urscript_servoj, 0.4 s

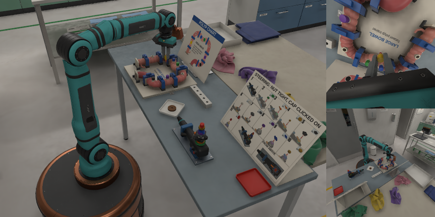R joints -3 -3 101 0 82 -15, 624 24 983, 0 -1 -100, -31 95 -1, 17. Base. Camera -420 -1108 1848, 52 58 -63, 74 -67 0
servoj([-0.0469, -0.0556, 1.7591, -0.0087, 1.4382, -0.2695])
rq_move(216)
set_base([0.000, 0.000, 0.0000])

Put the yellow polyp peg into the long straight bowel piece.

servoj([-0.2333, -0.0082, 1.7112, -0.0003, 1.4385, -0.0842])
rq_move(255)
